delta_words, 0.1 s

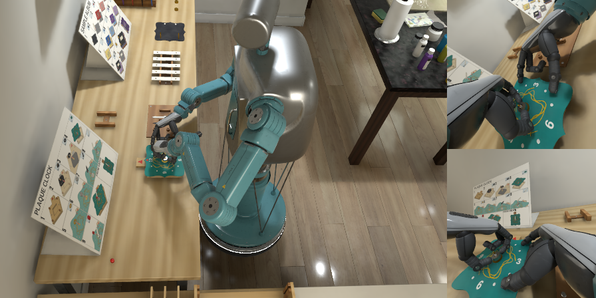R -125 1297 997, 4 55 -83, -100 0 -5, 51, tips 17 -1 124, 16 94 126, 5 35 76. L -120 1306 934, 1 100 0, 90 -1 -43, 10, tips 18 -29 107, 18 -65 108, 7 -43 74. Base. Camera 1333, 7 79 61, 100 -8 0

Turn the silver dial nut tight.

R down 4 tipaway 0 close 1t498500500i499499500m500500500 L left 1 near 1 ccw 28 open 1t500501500i500500500m500500500
